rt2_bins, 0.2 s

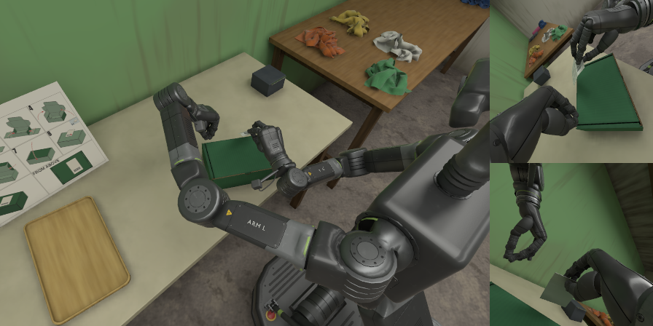R 502 37 966, 86 -22 -47, 45 -11 88, 0, tips 15 40 123, 24 50 125, 6 52 124, -10 43 55, -22 42 50. L 594 153 940, 1 0 -100, 0 100 0, 0, tips 15 -41 124, 21 -51 125, 4 -50 125, -12 -51 122, -28 -90 109. Base. Camera 69 527 1644, 41 -45 -79, -64 -76 10

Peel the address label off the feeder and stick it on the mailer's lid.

0 128 128 128 128 128 128 255 128 128 128 128 128 128 128 128 128 128 128 128 128 128 128 128 128 128 128 128 128 255 128 128 128 128 128 128 128 128 128 128 128 128 128 128 128 115 153 124
